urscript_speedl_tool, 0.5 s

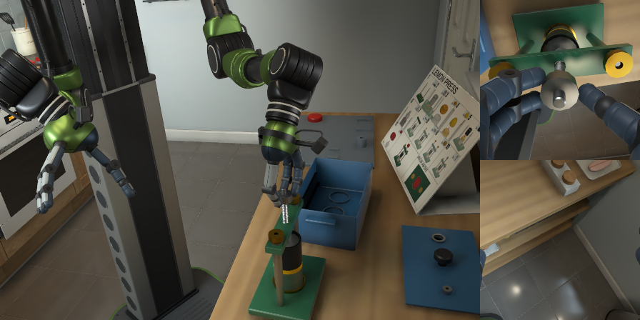R -287 374 621, 29 71 -64, -68 -32 -66, 126, tips 0 -75 146, 12 74 147, -12 74 147. L 40 461 713, 0 100 1, -53 1 -85, 27, tips 0 24 144, 12 -20 146, -12 -21 146. Base. Camera 707, -4 47 88, 100 9 0

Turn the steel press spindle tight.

speedl(in_tool([0.000, 0.001, 0.001, 0.00, 0.00, 0.00]), a=5) # right
rq_move(0) # right
set_thumb([0.000, 0.000, 0.000]) # right
set_index([0.000, 0.000, 0.000]) # right
set_middle([0.000, 0.000, 0.000]) # right
speedl(in_tool([0.000, 0.000, 0.001, -0.01, 0.00, 0.36]), a=5) # left
rq_move(241) # left
set_thumb([0.000, -0.059, -0.026]) # left
set_index([0.000, 0.048, -0.020]) # left
set_middle([0.000, 0.048, -0.018]) # left
set_base([0.000, 0.000, 0.000])
